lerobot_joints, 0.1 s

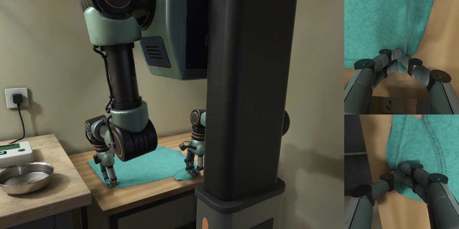R joints -20 -8 105 -1 -81 -3, 314 -177 19, 7 11 -99, 100 0 7, 0, tips 0 -8 145, 12 4 148, -12 6 146. L joints -4 -9 90 2 -83 -2, 401 138 19, 5 -19 -98, -100 0 -6, 0, tips 0 7 147, 12 -6 148, -12 -11 146. Torso joints 830. Base. Camera -517 444 520, 82 -51 -24, -53 -85 1
{"right_j1.pos": -20.4, "right_j2.pos": -7.7, "right_j3.pos": 105.0, "right_j4.pos": -0.9, "right_j5.pos": -80.9, "right_j6.pos": -2.9, "right_grip.pos": 0, "right_thumb_x.pos": 0.0, "right_thumb_y.pos": -7.9, "right_thumb_z.pos": 145.5, "right_index_x.pos": 11.5, "right_index_y.pos": 4.2, "right_index_z.pos": 147.6, "right_middle_x.pos": -11.5, "right_middle_y.pos": 5.8, "right_middle_z.pos": 146.5, "left_j1.pos": -4.4, "left_j2.pos": -9.1, "left_j3.pos": 90.2, "left_j4.pos": 2.0, "left_j5.pos": -82.8, "left_j6.pos": -1.6, "left_grip.pos": 0, "left_thumb_x.pos": 0.0, "left_thumb_y.pos": 7.3, "left_thumb_z.pos": 146.5, "left_index_x.pos": 11.5, "left_index_y.pos": -5.7, "left_index_z.pos": 147.9, "left_middle_x.pos": -11.5, "left_middle_y.pos": -10.9, "left_middle_z.pos": 146.4, "t1.pos": 829.7, "forward.pos": 0.0, "left.pos": 0.0, "turn_left.pos": 0.0}

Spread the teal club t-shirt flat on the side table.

{"right_j1.pos": -20.3, "right_j2.pos": -7.6, "right_j3.pos": 104.4, "right_j4.pos": -0.8, "right_j5.pos": -80.7, "right_j6.pos": -2.8, "right_grip.pos": 0, "right_thumb_x.pos": 0.0, "right_thumb_y.pos": 20.4, "right_thumb_z.pos": 127.3, "right_index_x.pos": 11.5, "right_index_y.pos": -20.6, "right_index_z.pos": 132.8, "right_middle_x.pos": -11.5, "right_middle_y.pos": -17.5, "right_middle_z.pos": 133.9, "left_j1.pos": -4.3, "left_j2.pos": -9.0, "left_j3.pos": 89.7, "left_j4.pos": 2.3, "left_j5.pos": -82.8, "left_j6.pos": -1.5, "left_grip.pos": 0, "left_thumb_x.pos": 0.0, "left_thumb_y.pos": -22.7, "left_thumb_z.pos": 126.9, "left_index_x.pos": 11.5, "left_index_y.pos": 20.4, "left_index_z.pos": 132.8, "left_middle_x.pos": -11.5, "left_middle_y.pos": 12.1, "left_middle_z.pos": 135.0, "t1.pos": 829.2, "forward.pos": -0.1, "left.pos": 0.0, "turn_left.pos": 0.0}
